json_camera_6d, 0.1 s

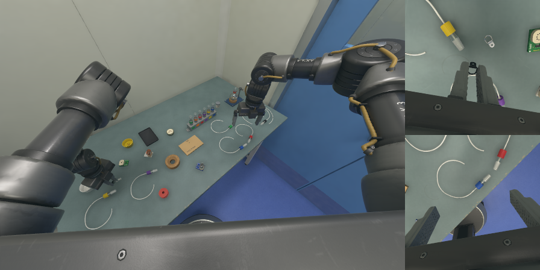R 221 -62 695, 0 60 80, 100 -4 3, 110. L -421 216 627, 0 61 80, 24 -77 59, 14. Base. Camera 714, 0 -60 -80
{"right": {"position": [0.221, -0.062, 0.695], "rotation": [-0.054, -0.796, 0.603, 0.999, -0.043, 0.032], "gripper": 0.110}, "left": {"position": [-0.421, 0.216, 0.627], "rotation": [-0.970, -0.196, 0.147, 0.245, -0.772, 0.587], "gripper": 0.014}, "base": [0.000, 0.000, 0.000]}

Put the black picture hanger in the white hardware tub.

{"right": {"position": [0.220, -0.062, 0.695], "rotation": [-0.054, -0.796, 0.603, 0.999, -0.043, 0.032], "gripper": 0.110}, "left": {"position": [-0.468, 0.217, 0.626], "rotation": [-0.998, -0.045, 0.033, 0.055, -0.794, 0.605], "gripper": 0.000}, "base": [0.000, 0.000, 0.000]}
